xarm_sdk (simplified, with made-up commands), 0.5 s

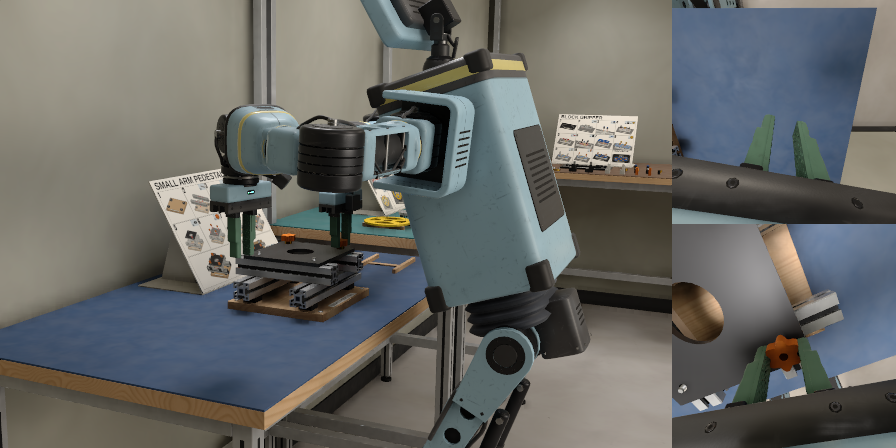R 328 -75 139, -1 0 -100, -20 -98 0, 30. L 301 414 212, 0 0 -100, 23 97 0, 22. Base. Camera -474 1698 525, 41 -89 -17, -91 -42 1
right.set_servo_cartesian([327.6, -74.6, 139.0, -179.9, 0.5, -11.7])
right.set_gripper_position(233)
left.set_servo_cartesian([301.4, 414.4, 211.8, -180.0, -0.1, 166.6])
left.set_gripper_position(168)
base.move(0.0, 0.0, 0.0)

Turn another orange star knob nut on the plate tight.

right.set_servo_cartesian([329.2, -75.5, 137.9, -180.2, 0.0, -47.0])
right.set_gripper_position(5)
left.set_servo_cartesian([301.6, 414.4, 211.9, -180.0, -0.1, 166.6])
base.move(0.0, -0.1, 0.0)
